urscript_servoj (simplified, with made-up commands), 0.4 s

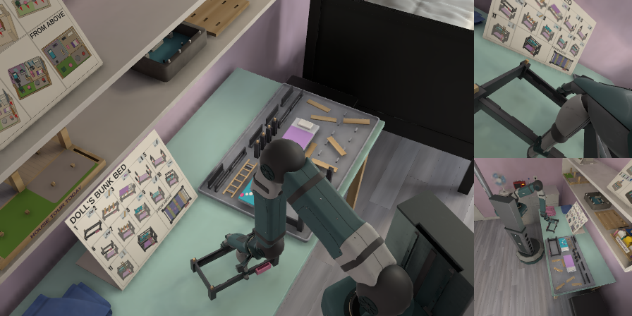R joints 77 58 125 -40 13, 186 -428 69, 14 1 -99, 6 -100 0, 96, tips 16 -17 121, 21 110 122, 4 108 126. Torso joints 757. Base. Camera 582 328 1508, -31 -58 -75, -87 48 -1
servoj([1.3354, 1.0102, 2.1815, -0.7051, 0.2256])
rq_move(0)
set_thumb([0.016, -0.017, 0.121])
set_index([0.021, 0.110, 0.122])
set_middle([0.004, 0.108, 0.126])
set_torso([0.757])
set_base([0.000, 0.000, 0.0000])

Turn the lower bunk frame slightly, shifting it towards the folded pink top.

servoj([1.3406, 1.0778, 2.1416, -0.7345, 0.2184])
rq_move(1)
set_thumb([0.013, 0.010, 0.124])
set_index([0.019, 0.074, 0.128])
set_middle([0.005, 0.084, 0.127])
set_base([0.000, 0.000, -0.0002])
